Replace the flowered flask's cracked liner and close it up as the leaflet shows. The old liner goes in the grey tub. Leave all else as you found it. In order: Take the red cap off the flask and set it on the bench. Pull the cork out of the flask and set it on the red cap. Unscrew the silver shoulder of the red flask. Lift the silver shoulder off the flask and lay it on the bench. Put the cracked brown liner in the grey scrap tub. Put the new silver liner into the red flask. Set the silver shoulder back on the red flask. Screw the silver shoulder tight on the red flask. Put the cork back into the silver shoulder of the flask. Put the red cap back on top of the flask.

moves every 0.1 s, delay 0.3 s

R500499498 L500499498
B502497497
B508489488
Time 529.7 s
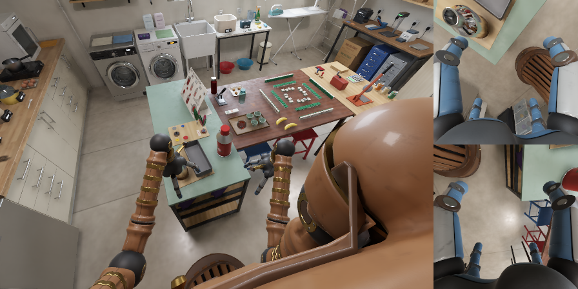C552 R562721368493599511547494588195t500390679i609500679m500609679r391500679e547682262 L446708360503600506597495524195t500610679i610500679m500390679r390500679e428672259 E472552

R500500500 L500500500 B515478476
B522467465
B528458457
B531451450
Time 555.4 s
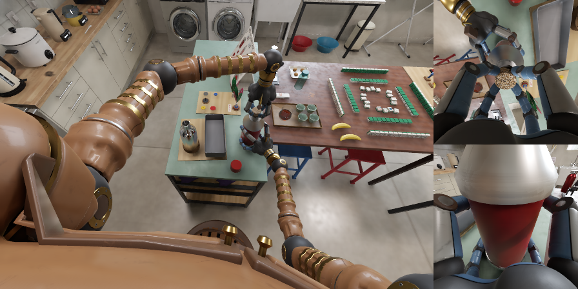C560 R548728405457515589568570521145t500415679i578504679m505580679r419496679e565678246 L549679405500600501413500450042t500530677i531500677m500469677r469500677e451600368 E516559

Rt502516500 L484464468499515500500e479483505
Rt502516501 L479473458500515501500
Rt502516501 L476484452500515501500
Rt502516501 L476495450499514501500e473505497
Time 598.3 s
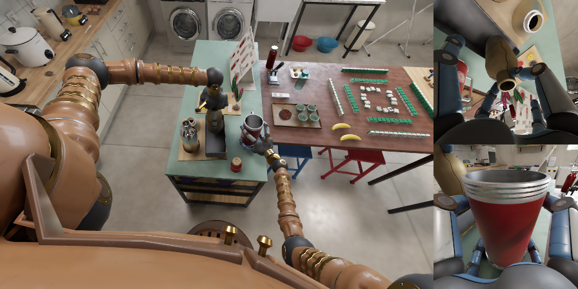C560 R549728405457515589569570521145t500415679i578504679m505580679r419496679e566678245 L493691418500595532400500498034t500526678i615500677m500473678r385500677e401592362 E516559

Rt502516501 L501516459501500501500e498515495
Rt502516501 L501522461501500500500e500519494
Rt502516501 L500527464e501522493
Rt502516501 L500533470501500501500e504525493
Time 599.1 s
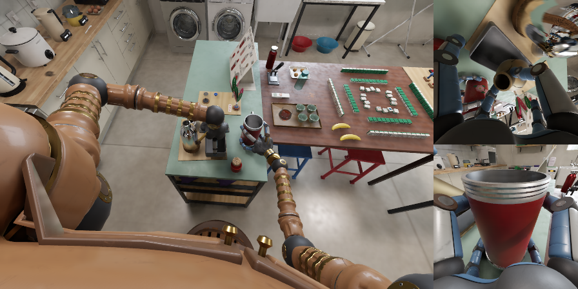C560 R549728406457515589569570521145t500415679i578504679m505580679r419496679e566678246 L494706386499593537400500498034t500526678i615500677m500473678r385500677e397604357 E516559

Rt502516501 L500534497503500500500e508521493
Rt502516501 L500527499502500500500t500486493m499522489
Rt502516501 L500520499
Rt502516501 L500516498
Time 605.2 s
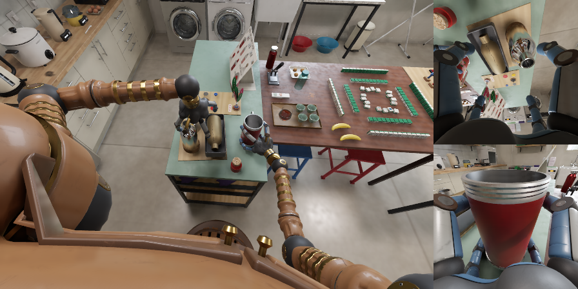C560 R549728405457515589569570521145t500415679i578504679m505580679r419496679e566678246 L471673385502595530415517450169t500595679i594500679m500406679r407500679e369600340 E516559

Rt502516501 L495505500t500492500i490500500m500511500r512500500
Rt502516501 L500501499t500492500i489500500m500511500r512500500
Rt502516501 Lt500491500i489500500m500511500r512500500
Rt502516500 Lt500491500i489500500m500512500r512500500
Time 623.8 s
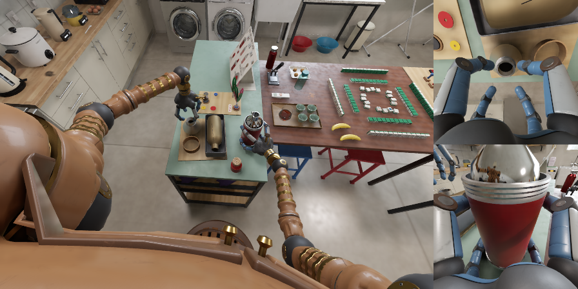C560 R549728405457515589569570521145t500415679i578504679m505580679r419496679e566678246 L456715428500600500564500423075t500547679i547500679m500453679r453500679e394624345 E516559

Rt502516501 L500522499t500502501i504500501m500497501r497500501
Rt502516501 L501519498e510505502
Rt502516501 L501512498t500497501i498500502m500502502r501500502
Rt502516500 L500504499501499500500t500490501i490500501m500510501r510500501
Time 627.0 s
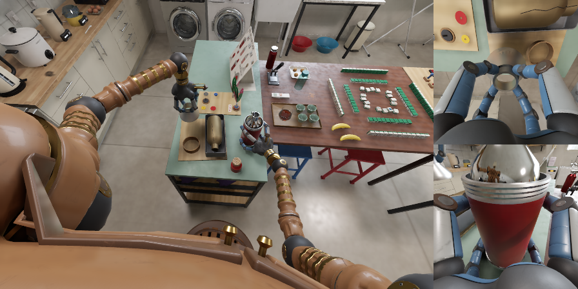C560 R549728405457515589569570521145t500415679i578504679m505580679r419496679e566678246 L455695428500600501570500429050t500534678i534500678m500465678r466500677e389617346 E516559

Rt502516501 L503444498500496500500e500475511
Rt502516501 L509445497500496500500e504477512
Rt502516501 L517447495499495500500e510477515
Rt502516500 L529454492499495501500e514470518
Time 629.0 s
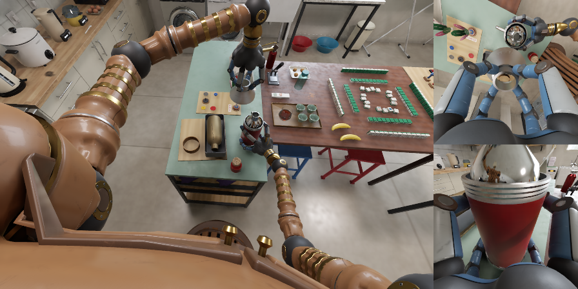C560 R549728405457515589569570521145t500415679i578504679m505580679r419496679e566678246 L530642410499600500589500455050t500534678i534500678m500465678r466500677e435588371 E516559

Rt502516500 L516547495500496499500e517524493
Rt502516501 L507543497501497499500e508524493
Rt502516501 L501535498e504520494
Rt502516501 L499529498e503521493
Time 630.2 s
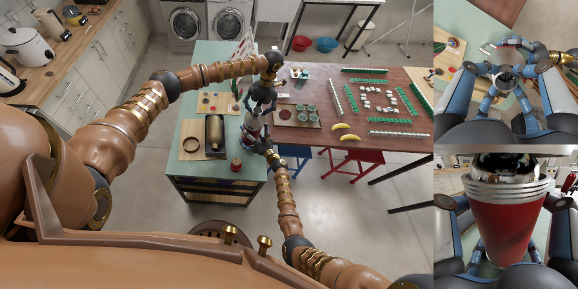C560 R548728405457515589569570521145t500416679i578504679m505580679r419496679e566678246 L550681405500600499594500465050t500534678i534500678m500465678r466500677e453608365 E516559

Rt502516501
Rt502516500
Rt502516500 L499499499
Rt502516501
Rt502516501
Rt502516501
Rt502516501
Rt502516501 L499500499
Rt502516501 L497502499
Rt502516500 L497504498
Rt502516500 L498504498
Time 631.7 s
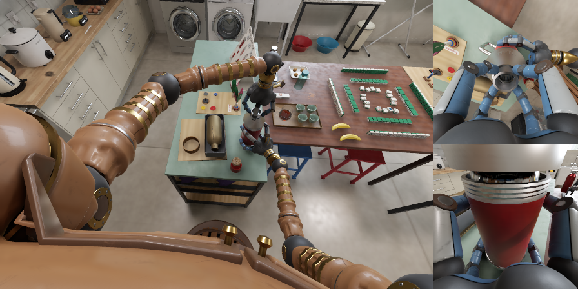C560 R549728405457515589569570521145t500416679i578504679m505580679r419496679e566678246 L549683405500600500594500465050t500534678i534500678m500465678r466500677e452609365 E516559

Rt502516501 L499505499
Rt502516501 L499505499
R500499499500500500500t502516500 L500499499
Rt502516500
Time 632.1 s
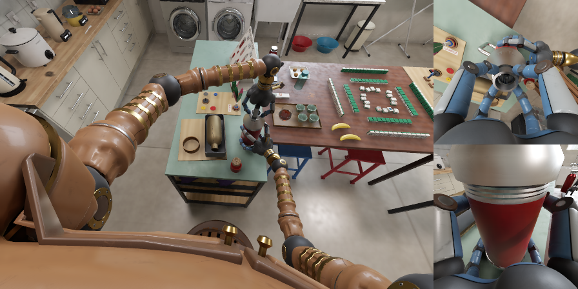C560 R548728405457515589569570521145t500415679i578504679m505580679r419496679e566678246 L549685405500600500594500465050t500534678i534500678m500465678r466500677e453610365 E516559

R500499499t502516501
Rt502516501
Rt502516501
Rt502516501
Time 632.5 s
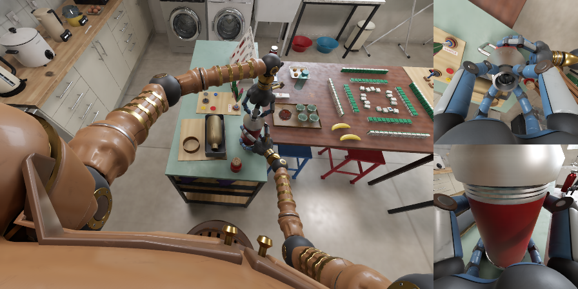C560 R548728405457515589569570521145t500416679i578504679m505580679r419496679e566678246 L549685405500600499594500465050t500534678i534500678m500465678r466500677e453611364 E516559

Rt502516501
Rt502516501 L499501498
Rt502516501 L499503498
Rt502516501 L499505498
Rt502516501 L500505499
Rt502516500 L499503499m501531483r524499489
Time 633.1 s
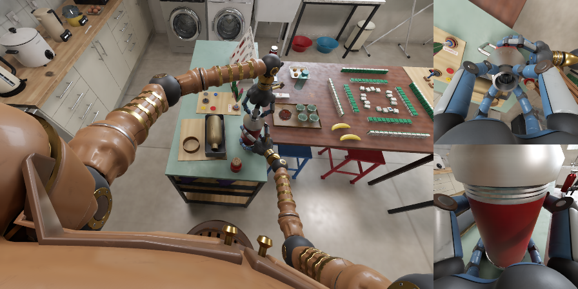C560 R548728405457515589569570521145t500415679i578504679m505580679r419496679e566678246 L549685405500600500594500465050t500534678i534500678m500465678r467500677e453611364 E516559

Rt502516500
Rt502516501 L499503500
Rt502516501
Rt502516501
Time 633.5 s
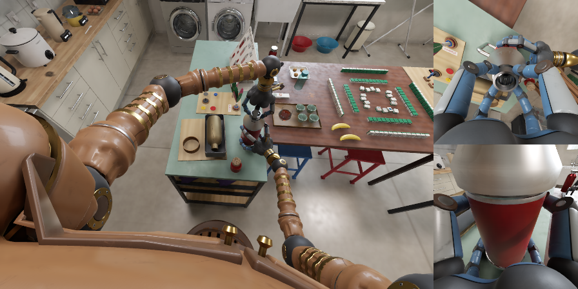C560 R548728406457515589569570521145t500416679i578504679m505580679r419496679e566678246 L549687405500600500594500465050t500534678i534500678m500465678r467500677e453611364 E516559

Rt502516501 L499503499500506499500
Rt502516501 L499503499500514499500
Rt502516501 L499503499500527500500e501488505
Rt502516501 L499503499500540500500
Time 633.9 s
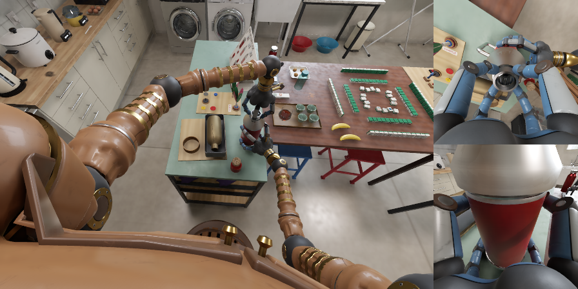C560 R549728406457515589569570521145t500415679i578504679m505580679r419496679e566678247 L549687405500600500593500464050t500534678i534500678m500465678r467500677e453611364 E516559

Rt502516500 L499503499500547499500e500490504
Rt502516500 L499503499500549499500
Rt502516501 L499503499500549500500e503491503
Rt502516501 L499503499500549500500
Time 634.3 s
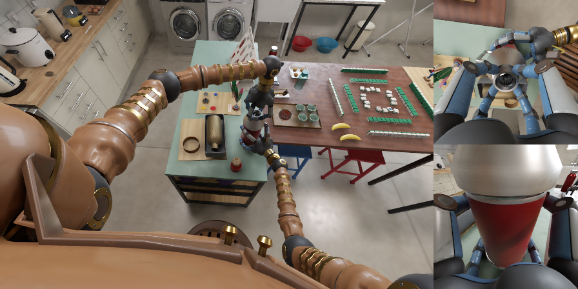C560 R549728406457515589569570521145t500415679i578504679m505580679r419496679e566678246 L549687405500600500567500426050t500534678i534500678m500465678r467500677e453607366 E516559

Rt502516501 L499503499499549500500e503493502
Rt502516501 L499503499499549500500
Rt502516501 L499503499500549500500e503493502
Rt502516501 L499503499500549500500
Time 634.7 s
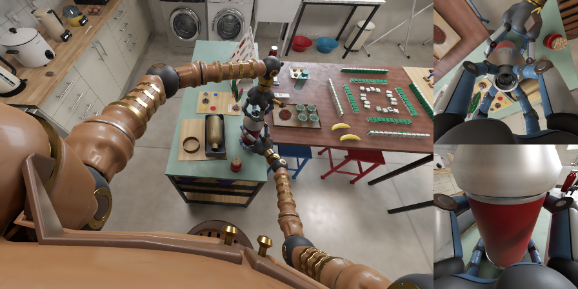C560 R549728406457515589569570521145t500415679i578504679m505580679r419496679e566678246 L549687405500600501500501400050t500534678i534500678m500465678r467500677e452604367 E516559

Rt502516501 L499502499499548500500e505494502
Rt502516500 L499502499499547500500
Rt502516500 L500503499500547500500e505495501
Rt502516501 L500502499500547500500
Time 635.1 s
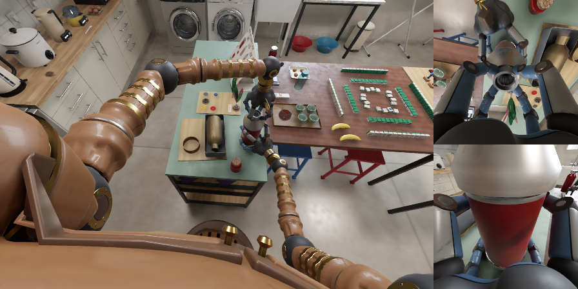C560 R549728406457515589569570521145t500415679i578504679m505580679r419496679e566678246 L549687405500600501432501426050t500534678i534500678m500465678r467500677e452600369 E516559

Rt502516501 L499502499500547501500e506495501
Rt502516501 L499502499500547501500
Rt502516501 L499502499500547500500e504496501
Rt502516501 L499502499500547500500
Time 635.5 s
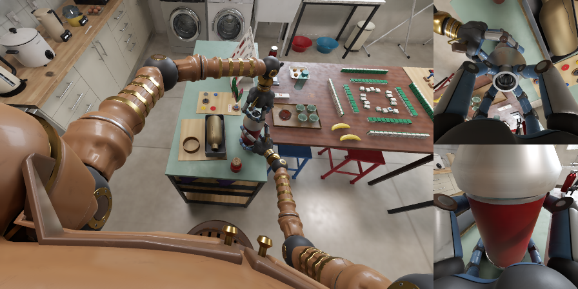C560 R549728406458515589569570521145t500416679i578504679m505580679r419496679e566678246 L549687405501600500401501488050t500534678i534500678m500465678r467500677e452597369 E516559

Rt502516501 L499502499500547501500m502532482r523499490e506496500
Rt502516501 L499502499500547501500
Rt502516500 L499502499500547500500e505496501
Rt502516500 L499502499500547500500
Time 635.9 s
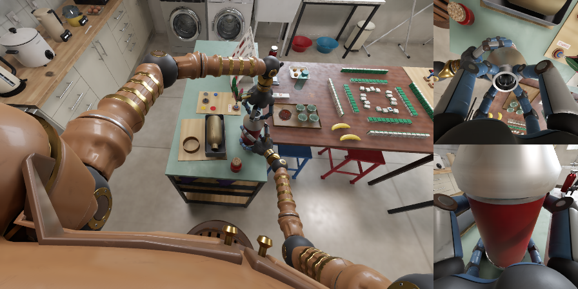C560 R549728405458515589569570521145t500415679i578504679m505580679r419496679e566678246 L549687405501600500417501556050t500534678i534500678m500465678r467500677e452595370 E516559

Rt502516501 L499502499501547500500
Rt502516501 L499502499501547500500e506497501
Rt502516501 L499502499500547500500
Rt502516501 L499502499500547500500
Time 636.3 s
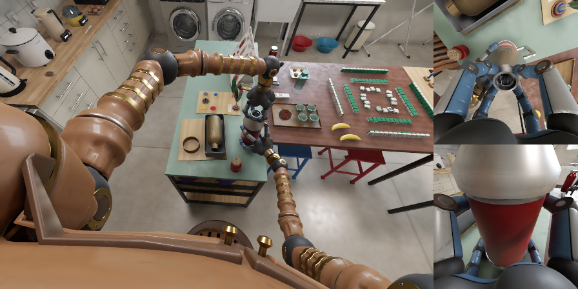C560 R549728405458515589569570521145t500416679i578504679m505580679r419496679e566678246 L549687405500600500473500596050t500534678i534500678m501465678r467500677e453592370 E516559

Rt502516501 L499502499501547500500e504498500
Rt502516501 L499502499501536500500t500490496i486500494m501517493r512500496
Rt502516500 L499502499500517500500t500499500i499500500m500501500r501500500
Rt502516500 L499501499t500501500i501500500m500499500r499500500
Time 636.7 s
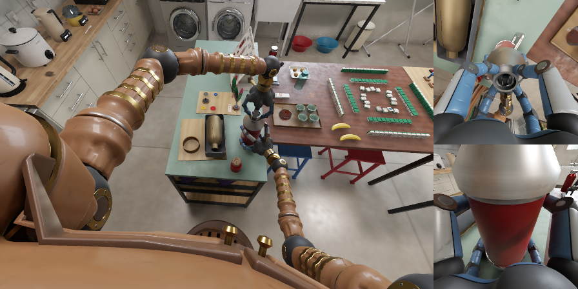C560 R549728405458515589569570521145t500415679i578504679m505580679r419496679e566678246 L549687405500600500542500591050t500534678i534500678m501465678r467500677e454591371 E516559

Rt502516501 L499501499500501500500t500501500i502500500m500498500r498500500
Rt502516501 Lt500502500i502500500m500498500r499500500
Rt502516501 L499499499t500502500i503500500m500498500r498500500
Rt502516501 L499498499501489500500t500505500i505500500m500495500r495500500
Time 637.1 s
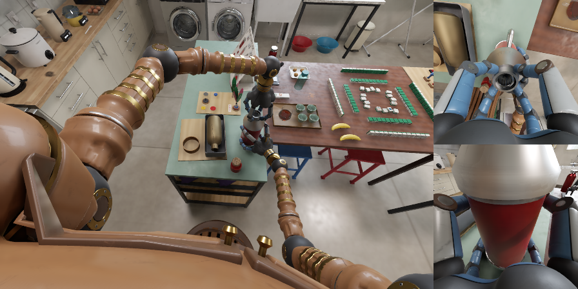C560 R548728405458515589569570521145t500416679i578504679m505580679r419496679e566678246 L549688405500600500563500578053t500536679i535500678m500463679r465500678e454590371 E516559

Rt502516501 L500498499501470500500t500505500m500496500r493500500
Rt502516501 L500499498500457500500t500503500i503500500r495500501e499525494
Rt502516501 L499500499500453500500r498500501
Rt502516501 L499501499500452500500i501500500
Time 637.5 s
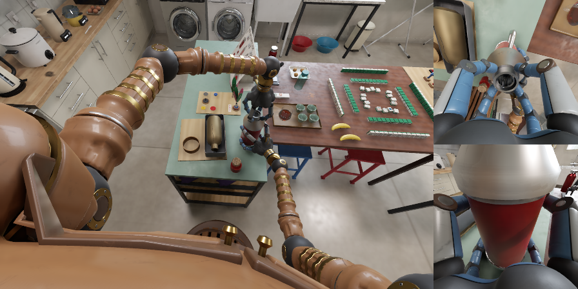C560 R548728405458515589569570521145t500415679i578504679m505580679r419496679e566678246 L549688405500600500553500585061t500540679i539500678m500460679r461500678e453590371 E516559

Rt502516500 L500499499500453500500
Rt502516500 L500499498500453500500e504507498
Rt502516501 L500499498500453501500
Rt502516501 L499499499500453501500e504505498
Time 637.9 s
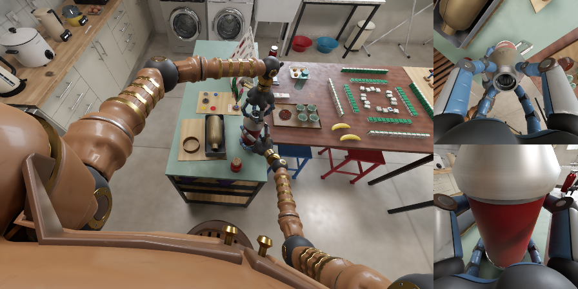C560 R549728405458515589569570521145t500415679i578504679m505580679r419496679e566678246 L549688405500600500493500600065t500542679i541500678m500458679r458500679e452598369 E516559

Rt502516501 L500500499500453500500
Rt502516501 L500499499500453500500
Rt502516501 L499500498500453500500e503508497
Rt502516501 L500499499500453500500
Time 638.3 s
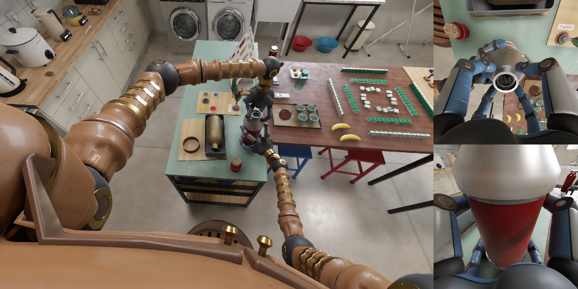C560 R548728405458515589569570521145t500415679i578504679m505580679r419496679e566678246 L549687405500600500423500564065t500542679i542500678m500458679r458500679e452601368 E516559

Rt502516501 L500499499500453500500
Rt502516501 L500500498500453500500e504509497
Rt502516500 L499500498500454500500
Rt502516500 L499499500501453500500
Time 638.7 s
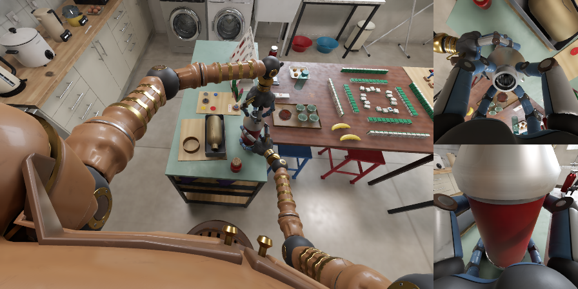C560 R549728405458515589569570521145t500415679i578504679m505580679r419496679e566678246 L549687405500600500400500497065t500542679i542500678m500458679r458500679e452605367 E516559

Rt502516501 L500499499500452500500e505509496
Rt502516501 L500499499500451500500
Rt502516501 L500499499500451500500
Rt502516501 L500500498500451500500e505510495
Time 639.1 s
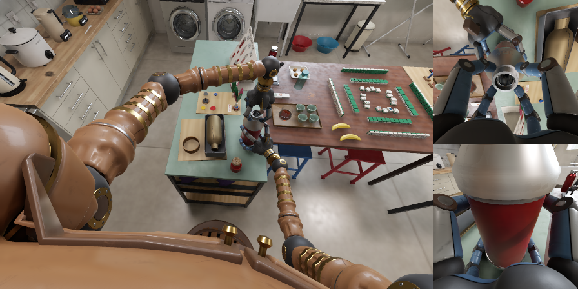C560 R549728405458515589569570521145t500416679i578504679m505580679r419496679e566678246 L549688405500600500427500432065t500542679i542500678m500458679r458500679e452609365 E516559

Rt502516501 L500500499500451500500
Rt502516501 L499500499500452501500t500499500i499500500m500501500r502500500
Rt502516501 L499499499500468500500t500493500i494500500m500507500r505500500
Rt502516501 L499499498501487500500t500490500i491500500m500506500e502500500
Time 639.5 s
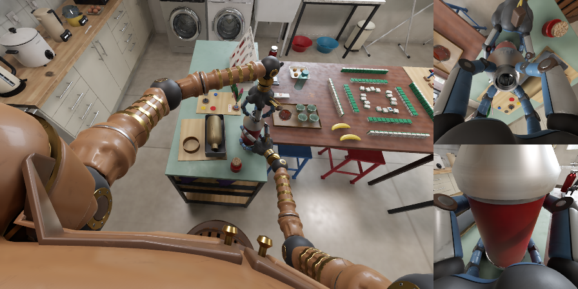C560 R548728405458515589569570521145t500415679i578504679m505580679r419496679e566678246 L549688405500600500493500400065t500542679i542500678m500458679r458500679e453614363 E516559

Rt502516501 L499499499501498500500t500496500i496500500m500505500r505500500
Rt502516500 Lt500496500i501500500m500505500r505500500
Rt502516500 L499499499500501500500t500501500i501500500r505500500
Rt502516501 L499499499500502500500t500493497i489500496m500509496r509500496
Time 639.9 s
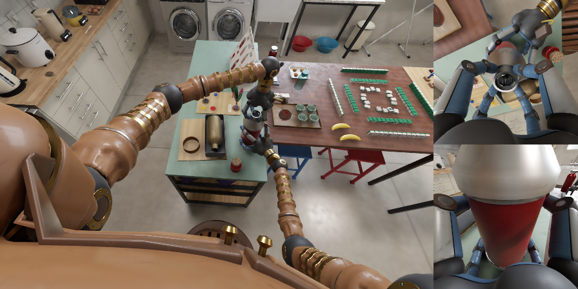C560 R548728405458515589569570521145t500415679i578504679m505580679r419496679e566678246 L549688404500600500532500405052t500535679i537500679m500463679r462500679e454617361 E516559

Rt502516501 L500500499500517500500t500485493i477500490m499520490r519500490e502490505
Rt502516501 L500500499500537500500t500479490i470500486m499527486r527499486
Rt502516501 L500499499500547500500i471501486m500527486r527499486e501486506
Rt502516501 L499499499500549500500t500480490i471501485m501528485r528499485
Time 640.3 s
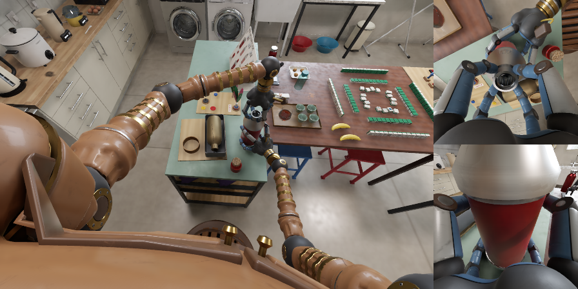C560 R549728405458515589569570521145t500416679i578504679m505580679r419496679e566678246 L549688405500600500527500404049t500534679i536500678m500466679r465500679e453617362 E516559

Rt502516501 L499499499500549500500e502488505
Rt502516501 L499499499500548500500
Rt502516500 L500499499500547500500
Rt502516500 L500499499500547501500e505489504
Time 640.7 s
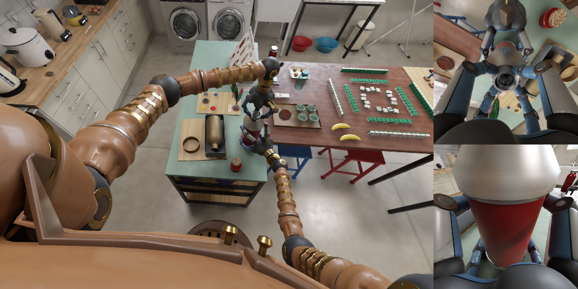C560 R548728405458515589569570521145t500415679i578504679m505580679r419496679e566678246 L549688405500600500459500409047t500533678i535499678m500466678r465500678e452611364 E516559

Rt502516501 L500499499500548501500
Rt502516501 L500499499500547500500e504491503
Rt502516501 L499499499500547500500
Rt502516501 L499499498500547500500i470502485r528498485e504490503
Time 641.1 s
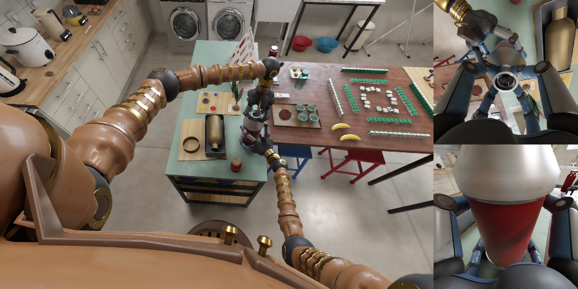C560 R549728405458515589569570521145t500416679i578504679m505580679r419496679e566678246 L549688405500600500409500459047t500533678i535499678m500466678r465500678e452607366 E516559

Rt502516501 L499499498500547500500
Rt502516501 L500499499500547500500
Rt502516501 L500499499500547501500e506491502
Rt502516501 L499499498501547500500
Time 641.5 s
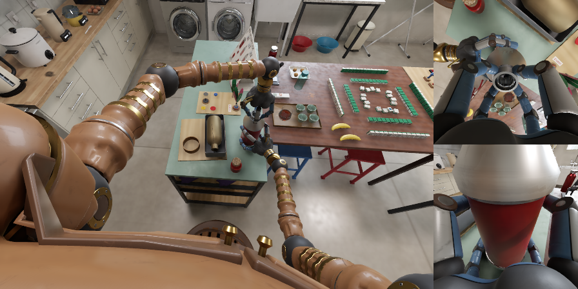C560 R548728405458515589569570521145t500415679i578504679m505580679r419496679e566678246 L549688405501600500404501529047t500533678i535499678m500466678r465500678e452603367 E516559

Rt502516501 L499499499501547500500
Rt502516500 L499499499500547500500e505492502
Rt502516500 L499499499500547500500
Rt502516501 L499499499501547500500
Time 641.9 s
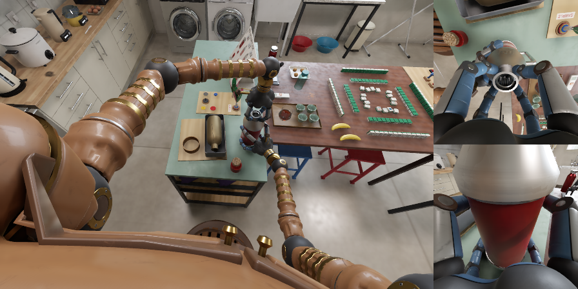C560 R548728405458515589569570521145t500415679i578504679m505580679r419496679e565678246 L549688405500600500447500585047t500533678i535500678m500466678r465500678e452599368 E516559

Rt502516501 L499499499501547500500e503495501
Rt502516501 L499499499500547500500
Rt502516501 L499499499500544500500t500485493i477502489m500522489r522498489
Rt502516501 L499499499500527499500t500495498i492501497m500508497r508499497
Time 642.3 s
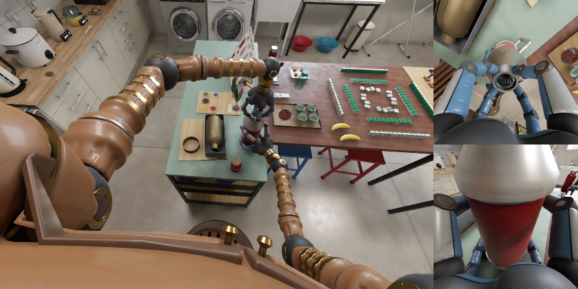C560 R548728405458515589569570521145t500415679i578504679m505580679r419496679e565678246 L549688405500600500516500599047t500533678i535500678m500466678r465500678e453597369 E516559

Rt502516501 Lt500501500i501500500m500499500r499500500
Rt502516501 L499499499500501500500t500501500
Rt502516501 Lt500501500i502500500m500498500r498500500
Rt502516501 Lt500502500i502500500m500498500r498500500
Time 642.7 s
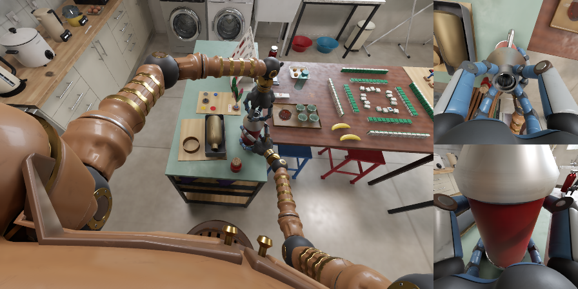C560 R548728405458515589569570521145t500415679i578504679m505580679r419496679e565678246 L549688405500600500563500578048t500534678i536500678m500466678r465500678e453595369 E516559

Rt502516501 Lt500506500i505500500m500494500r495500500
Rt502516501 Lt500506500r495500500
Rt502516500 Lr497500500
Rt502516500 L500499499501489500500
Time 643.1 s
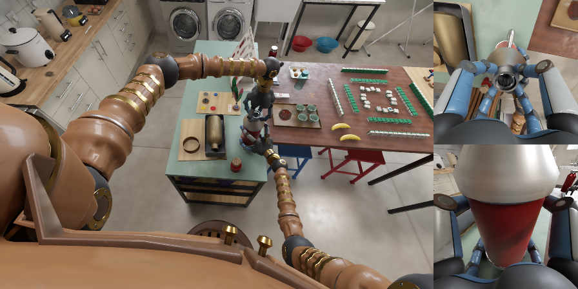C560 R548728405458515589569570521145t500415679i578504679m505580679r419496679e566678246 L549688405500600500563500578054t500537679i538500679m500463679r462500679e453595369 E516559

Rt502516501 L500499499501470500500
Rt502516501 L499500498500457500500
Rt502516501 L499500498500453500500
Rt502516501 L500499499500452500500
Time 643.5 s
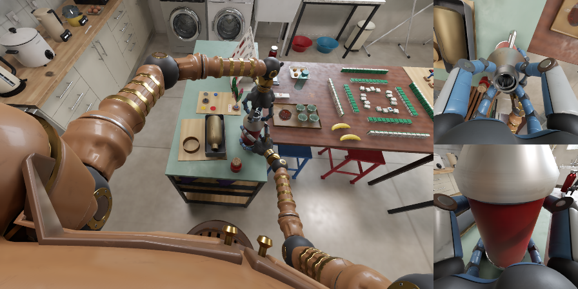C560 R549728405458515589569570521145t500416679i578504679m505580679r419496679e566678246 L549688405500600500552500585064t500542679i542500679m500458679r458500679e453596369 E516559

Rt502516501 L500499499500452500500e503506498
Rt502516501 L499500499500453500500
Rt502516501 L500499499500453500500
Rt502516501 L500499498500453500500e504508497
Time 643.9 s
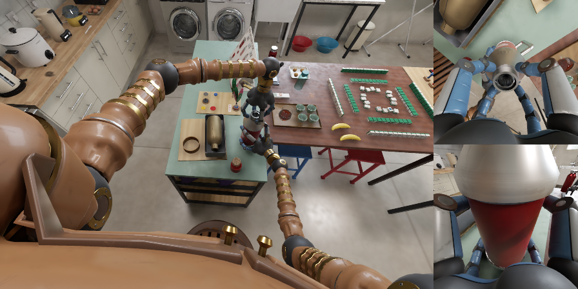C560 R549728405458515589569570521145t500415679i578504679m505580679r419496679e566678246 L549688405500600500483500599064t500542679i542500679m500458679r458500679e452600368 E516559

Rt502516501 L500499498500453500500
Rt502516501 L500499499500453500500e504507497
Rt502516500 L500500499500453500500
Rt502516500 L500500499500453500500
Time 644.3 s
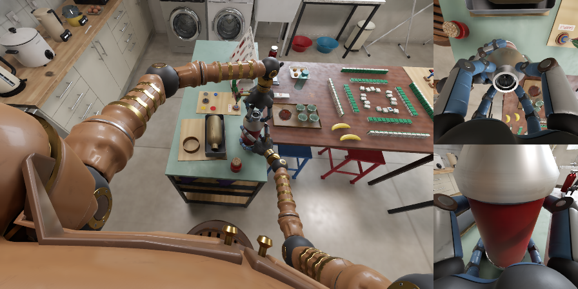C560 R549728405458515589569570521145t500415679i578504679m505580679r419496679e566678246 L549688405500600500422500563064t500542679i542500679m500458679r458500679e452603367 E516559

Rt502516501 L499500498500453500500e504507498
Rt502516501 L499499499500453501500
Rt502516501 L500498499500453500500
Rt502516501 L500499498500453500500
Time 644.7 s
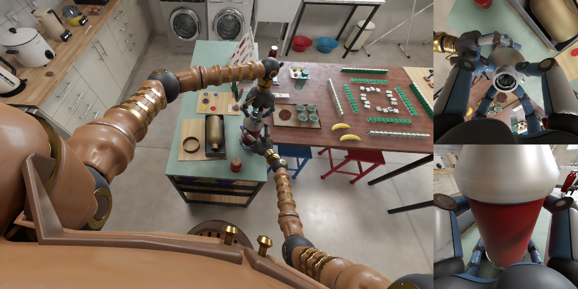C560 R549728405458515589569570521145t500416679i578504679m505580679r419496679e566678246 L549689405500600500400500496064t500542679i542500679m500458679r458500679e452608366 E516559

Rt502516501 L500499499500452500500e505510495
Rt502516501 L500500499500452500500
Rt502516501 L500499499500451500500e506509496
Rt502516501 L499500499500451500500
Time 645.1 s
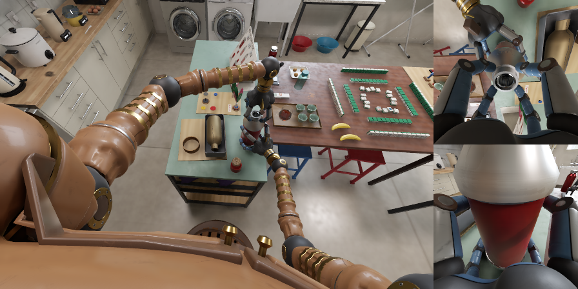C560 R549728405458515589569570521145t500415679i578504679m505580679r419496679e566678246 L549688405500600500428500431064t500542679i542500679m500458679r458500679e452611364 E516559

Rt502516501 L499499499501451500500t500499500m500501500r501500500
Rt502516501 L499500499501465500500t500494500i494500500m500505500r505500500e505508496
Rt502516500 L499500499500485501500t500493500i490500500
Rt502516500 L500499499t500495500i496500500m500505500r505500500
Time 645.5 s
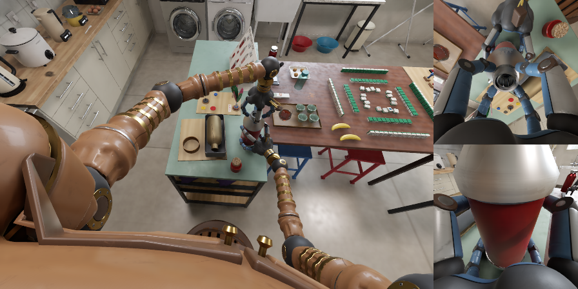C560 R548728405458515589569570521145t500415679i578504679m505580679r419496679e566678246 L549688405500600500495500400064t500542679i542500679m500458679r458500679e453616362 E516559

Rt502516501 Lt500501500i495500500m500505500r505500500
Rt502516501 Lt500501500i500501500m500505500r505500500
Rt502516501 Lt500493498i491501497m500508497r507500497
Rt502516501 L499499499500501499500t500484494i480500491m500519491r518499491
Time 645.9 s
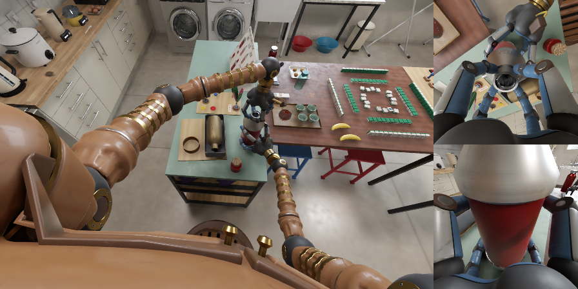C560 R548728405458515589569570521145t500416679i578504679m505580679r419496679e566678246 L549688405500600500518500402054t500536679i536499679m500463679r464500679e454618361 E516559

Rt502516501 L500500498500515499500t500478490i470500484m500529484r528499485e499490505
Rt502516501 L499500499500535500500i470500484m500529484r528499485
Rt502516501 L499500499500547500500e501485507
Rt502516501 L499499499500549500500
Rt502516500 L500499499500549500500
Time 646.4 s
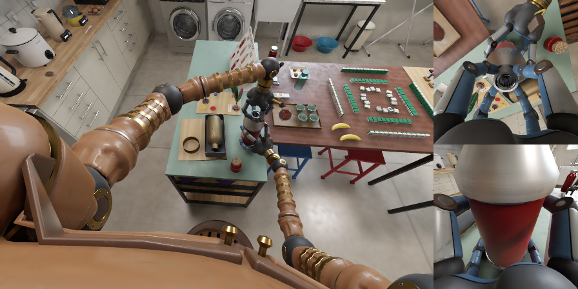C560 R549728405458515589569570521145t500415679i578504679m505580679r419496679e566678246 L549688405500600500508500400050t500535679i534499678m500465678r466501678e453617362 E516559

Rt502516500 L500500499500549501500e504488505
Rt502516501 L499500499500549501500
Rt502516501 L499499499500548500500
Rt502516501 L499500499500547500500e504489504
